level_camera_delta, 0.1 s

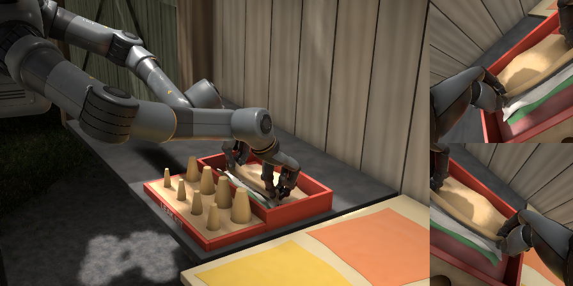R 148 671 1232, -9 99 -5, 86 10 50, 0, tips 17 41 122, 24 57 124, 6 55 123, -14 43 56. L 52 672 1404, -9 100 -4, -85 -9 -52, 0, tips 19 -41 122, 24 -57 123, 6 -48 125, -14 -43 57. Base. Camera 722, 0 40 92, 100 0 0

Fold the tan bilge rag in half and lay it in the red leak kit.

R497502498499500501501t502513495i499491497m500494498r500500500 L496502498500500501500t500487495i500503499m500509495r500501501 B500500500
